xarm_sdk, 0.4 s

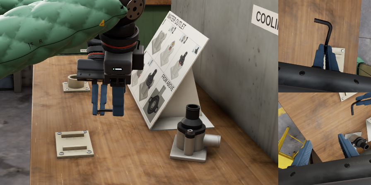R 554 -572 225, 8 28 -96, 25 92 29, 63. L 548 -380 121, -12 -45 -89, -98 18 4, 6. Base. Camera 368 -1386 543, 25 90 -34, 97 -26 4
right.set_servo_cartesian([554.4, -572.2, 225.2, 163.2, 0.4, 164.5])
right.set_gripper_position(489)
left.set_servo_cartesian([548.2, -379.7, 121.4, 177.6, -27.5, -99.4])
left.set_gripper_position(46)
base.move(0.0, 0.0, 0.0)

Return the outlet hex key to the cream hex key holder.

right.set_servo_cartesian([543.6, -614.6, 235.3, 179.7, 0.1, 164.5])
right.set_gripper_position(850)
left.set_servo_cartesian([498.4, -315.6, 83.1, 178.7, -6.3, -94.7])
left.set_gripper_position(0)
